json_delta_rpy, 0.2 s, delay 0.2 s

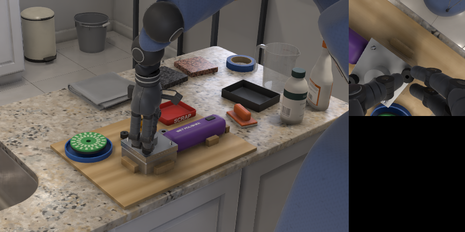R 620 61 1028, 9 -9 -99, -51 85 -13, 9, tips 0 -17 176, 15 15 178, -15 15 178. Base. Camera -369 880 1784, 65 -60 -47, -66 -75 4

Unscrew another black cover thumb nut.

{"arm": {"position": {"x": -0.6, "y": 0.4, "z": 0.0}, "rotation": {"roll": 2.5, "pitch": -1.4, "yaw": -20.4}}}
